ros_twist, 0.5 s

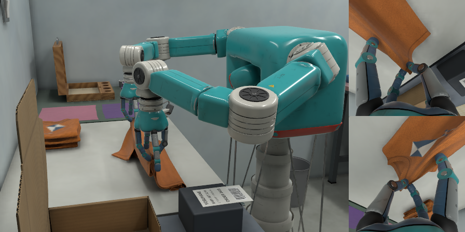R 479 -98 103, 0 1 -100, 100 7 0, 0, tips 0 -4 123, 75 0 122, 0 9 123, -76 0 122. L 462 247 103, 1 1 -100, -100 -7 -1, 0, tips 0 7 124, 76 0 122, 0 -6 124, -76 0 122. Base. Camera 574 1163 484, -18 -94 -28, -98 18 0

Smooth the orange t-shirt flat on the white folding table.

right_twist: {linear: {x: -0.060, y: -0.005, z: 0.045}, angular: {x: 0.00, y: 0.00, z: 0.00}}
right_gripper: {position: 0.000}
right_thumb: {thumb_x: 0.000, thumb_y: 0.000, thumb_z: 0.000}
right_index: {index_x: 0.000, index_y: 0.000, index_z: 0.000}
right_middle: {middle_x: 0.000, middle_y: 0.000, middle_z: 0.000}
right_ring: {ring_x: 0.000, ring_y: 0.000, ring_z: 0.000}
left_twist: {linear: {x: -0.059, y: -0.004, z: 0.047}, angular: {x: 0.00, y: 0.00, z: 0.00}}
left_gripper: {position: 0.001}
left_thumb: {thumb_x: 0.000, thumb_y: 0.000, thumb_z: 0.000}
left_index: {index_x: 0.000, index_y: 0.000, index_z: 0.000}
left_middle: {middle_x: 0.000, middle_y: 0.000, middle_z: 0.000}
left_ring: {ring_x: 0.000, ring_y: 0.000, ring_z: 0.000}
cmd_vel: {linear: {x: 0.000, y: 0.000}, angular: {z: 0.000}}
